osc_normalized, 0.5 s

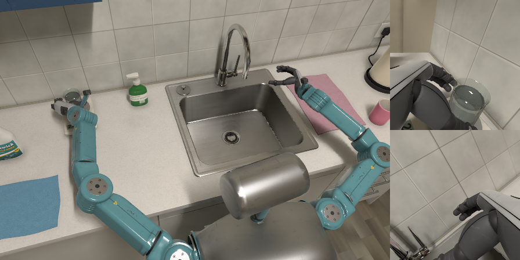R 718 -338 1064, 68 66 -31, 70 -72 0, 85, tips 15 -3 124, 21 97 126, 4 97 125. L 833 493 998, 80 -22 -56, -27 -96 0, 79, tips 15 0 125, 22 -94 125, 4 -94 125. Camera -82 306 1890, 58 -22 -79, -29 -96 5

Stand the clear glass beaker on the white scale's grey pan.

[0.000, 0.000, 0.000, 0.000, 0.000, 0.000, -0.78, 0.000, 0.000, 0.000, 0.000, 0.000, 0.000, 0.000, 0.000, 0.000, -0.454, -0.024, 0.253, 0.000, 0.000, 0.000, -0.96, -0.002, 0.039, 0.000, -0.002, -0.036, 0.000, -0.001, -0.038, 0.000]
